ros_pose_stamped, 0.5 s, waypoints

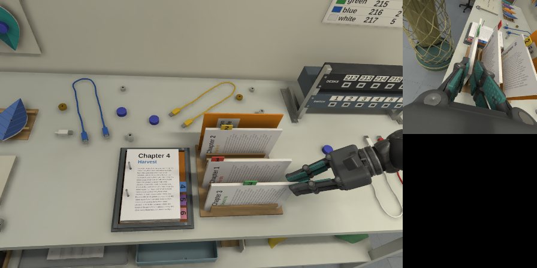R 721 -119 952, -53 59 -61, 74 67 0, 15. Camera 306 -67 1522, 53 29 -80, 60 -79 11
pose: {position: {x: 0.7210, y: -0.1194, z: 0.9520}, orientation: {x: -0.366, y: -0.820, z: -0.178, w: 0.402}}
gripper: {position: 0.0149}

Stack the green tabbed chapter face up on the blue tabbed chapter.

pose: {position: {x: 0.7133, y: -0.1126, z: 0.9440}, orientation: {x: -0.372, y: -0.817, z: -0.179, w: 0.403}}
